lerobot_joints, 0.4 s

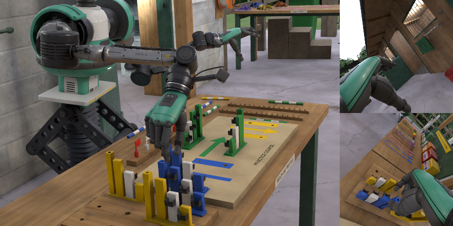R joints 100 67 -100 72 57 -99 110, 494 -594 955, -1 -4 -100, -29 -96 5, 15, tips 16 26 124, 15 67 126, 6 44 74, -10 40 66, -21 39 59. L joints 13 31 -3 120 -31 -62 53, 571 396 1028, 63 43 -65, -53 -37 -76, 96, tips 15 12 123, 21 -106 124, 4 -106 125, -13 -107 122, -28 -104 102. Torso joints 255. Base. Camera 757 -1503 1345, -26 92 -30, 96 26 -6
{"right_j1.pos": 100.2, "right_j2.pos": 66.8, "right_j3.pos": -100.2, "right_j4.pos": 71.7, "right_j5.pos": 56.6, "right_j6.pos": -98.5, "right_j7.pos": 110.5, "right_grip.pos": 15, "right_thumb_x.pos": 15.6, "right_thumb_y.pos": 25.8, "right_thumb_z.pos": 124.1, "right_index_x.pos": 15.0, "right_index_y.pos": 67.5, "right_index_z.pos": 125.6, "right_middle_x.pos": 6.3, "right_middle_y.pos": 43.5, "right_middle_z.pos": 74.4, "right_ring_x.pos": -9.6, "right_ring_y.pos": 40.1, "right_ring_z.pos": 65.8, "right_little_x.pos": -20.9, "right_little_y.pos": 39.4, "right_little_z.pos": 59.3, "left_j1.pos": 13.5, "left_j2.pos": 30.6, "left_j3.pos": -2.8, "left_j4.pos": 120.0, "left_j5.pos": -30.5, "left_j6.pos": -62.1, "left_j7.pos": 52.8, "left_grip.pos": 100, "left_thumb_x.pos": 15.0, "left_thumb_y.pos": 12.0, "left_thumb_z.pos": 123.1, "left_index_x.pos": 21.1, "left_index_y.pos": -105.7, "left_index_z.pos": 124.2, "left_middle_x.pos": 4.0, "left_middle_y.pos": -106.3, "left_middle_z.pos": 125.3, "left_ring_x.pos": -12.5, "left_ring_y.pos": -106.9, "left_ring_z.pos": 121.6, "left_little_x.pos": -28.1, "left_little_y.pos": -104.4, "left_little_z.pos": 102.2, "t1.pos": 254.7, "forward.pos": 0.0, "left.pos": 0.0, "turn_left.pos": 0.0}

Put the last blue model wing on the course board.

{"right_j1.pos": 98.0, "right_j2.pos": 65.1, "right_j3.pos": -100.2, "right_j4.pos": 69.9, "right_j5.pos": 57.0, "right_j6.pos": -97.4, "right_j7.pos": 111.7, "right_grip.pos": 15, "right_thumb_x.pos": 15.8, "right_thumb_y.pos": 25.0, "right_thumb_z.pos": 124.1, "right_index_x.pos": 14.8, "right_index_y.pos": 67.2, "right_index_z.pos": 125.2, "right_middle_x.pos": 6.1, "right_middle_y.pos": 43.7, "right_middle_z.pos": 74.6, "right_ring_x.pos": -9.7, "right_ring_y.pos": 40.0, "right_ring_z.pos": 65.7, "right_little_x.pos": -21.3, "right_little_y.pos": 39.4, "right_little_z.pos": 58.6, "left_j1.pos": 13.5, "left_j2.pos": 30.6, "left_j3.pos": -2.8, "left_j4.pos": 120.0, "left_j5.pos": -30.5, "left_j6.pos": -62.0, "left_j7.pos": 52.8, "left_grip.pos": 100, "left_thumb_x.pos": 15.0, "left_thumb_y.pos": 12.0, "left_thumb_z.pos": 123.1, "left_index_x.pos": 21.1, "left_index_y.pos": -105.7, "left_index_z.pos": 124.2, "left_middle_x.pos": 4.0, "left_middle_y.pos": -106.2, "left_middle_z.pos": 125.3, "left_ring_x.pos": -12.5, "left_ring_y.pos": -106.9, "left_ring_z.pos": 121.5, "left_little_x.pos": -28.1, "left_little_y.pos": -104.4, "left_little_z.pos": 102.2, "t1.pos": 254.7, "forward.pos": 0.1, "left.pos": 0.2, "turn_left.pos": 0.0}
